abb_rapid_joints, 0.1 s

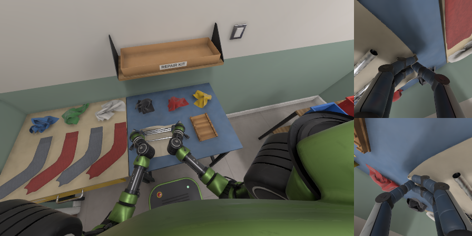R joints -34 -13 105 -71 -63 -72, 508 -104 815, 65 1 -76, -56 68 -47, 0, tips 0 -5 144, 12 6 146, -12 4 145. L joints -27 -15 106 -70 -56 -74, 518 142 814, 65 0 -76, 55 69 48, 0, tips 0 7 146, 12 -4 147, -12 -5 148. Torso joints 613. Base. Camera 99 -16 1604, 51 -12 -85, -23 -97 0
T_ROB_R: MoveAbsJ [-34.0,-13.5,104.8,-71.1,-62.7,-72.2], vmax, fine, tool0;
T_ROB_R: g_MoveTo 0.0;
T_ROB_R: Set_thumb [0.0,-5.2,143.9];
T_ROB_R: Set_index [11.5,5.8,146.2];
T_ROB_R: Set_middle [-11.5,3.7,145.2];
T_ROB_L: MoveAbsJ [-26.9,-15.0,105.7,-70.4,-56.2,-73.9], vmax, fine, tool0;
T_ROB_L: g_MoveTo 0.0;
T_ROB_L: Set_thumb [0.0,6.5,146.0];
T_ROB_L: Set_index [11.5,-4.3,146.9];
T_ROB_L: Set_middle [-11.5,-4.5,147.5];
Set_torso [613.2];
Set_base [0.0,0.0,0.0];

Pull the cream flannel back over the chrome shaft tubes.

T_ROB_R: MoveAbsJ [-32.6,-14.1,108.1,-66.1,-60.4,-83.4], vmax, fine, tool0;
T_ROB_R: g_MoveTo 18.1;
T_ROB_R: Set_thumb [0.0,-18.5,145.2];
T_ROB_R: Set_index [11.5,17.5,146.7];
T_ROB_R: Set_middle [-11.5,17.5,146.3];
T_ROB_L: MoveAbsJ [-25.3,-14.9,106.8,-66.6,-52.6,-83.0], vmax, fine, tool0;
T_ROB_L: Set_thumb [0.0,-11.9,136.3];
T_ROB_L: Set_index [11.5,9.5,140.0];
T_ROB_L: Set_middle [-11.5,10.8,139.9];
Set_base [0.1,0.0,0.0];
